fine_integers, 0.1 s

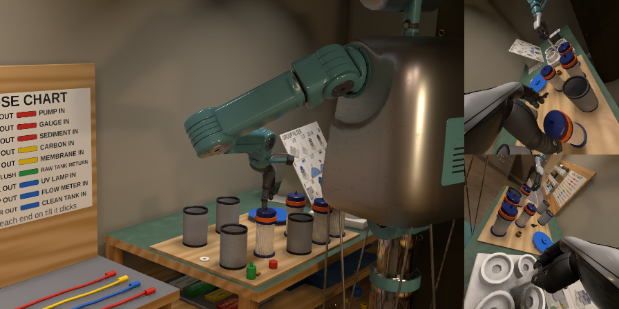R 514 -346 168, -1 0 -100, 30 95 0, 7, tips 14 35 124, 23 58 125, 6 57 124. L 365 139 174, 0 0 -100, -71 70 0, 77, tips 15 -1 124, 24 -92 125, 6 -93 125. Base. Camera -934 1183 658, 80 -56 -21, -57 -82 3
51399,-34640,16836,-4804,-30984,54,702,1436,3549,12378,2342,5839,12497,593,5663,12424,36537,13917,17424,12126,-28973,-59,7652,1488,-107,12437,2362,-9234,12515,604,-9284,12539,0,0,0

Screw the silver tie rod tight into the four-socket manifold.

51413,-34633,16936,-9721,-29805,38,0,1681,5290,11723,2176,4977,12196,582,5034,12160,36498,13941,17433,12128,-28975,-62,7699,1500,-72,12434,2358,-9254,12513,601,-9304,12540,-3,-6,0
